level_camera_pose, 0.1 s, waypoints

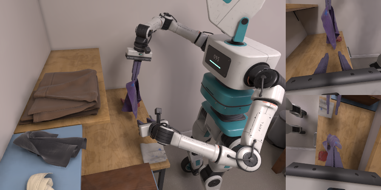R -35 488 900, -17 98 -4, -95 -17 -24, 2. L 21 640 717, -29 47 83, 94 0 33, 41. Base. Camera 1575, 1 55 83, 100 -3 0
R491622475483598496405483476002 L505660429471547583594500533041 B500500500

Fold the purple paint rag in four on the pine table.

R491622475483598495404483476003
